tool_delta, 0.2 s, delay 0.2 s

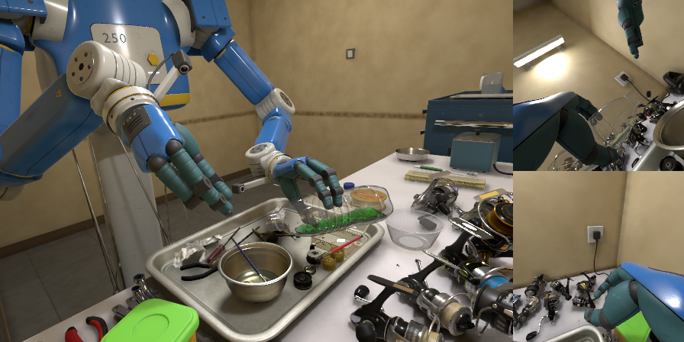R -46 119 310, 64 77 6, 10 0 -99, 13, tips 16 27 124, 15 67 126, 7 43 74. L 92 201 436, 37 60 -71, -25 80 55, 55, tips 15 -11 125, 21 -80 125, 4 -80 125. Camera 313, -2 28 96, 100 6 0

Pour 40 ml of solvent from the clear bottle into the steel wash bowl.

R500500500500500500501t500500500i499500500m500500500 L500500500500500500485t500483498i500511499m500506499
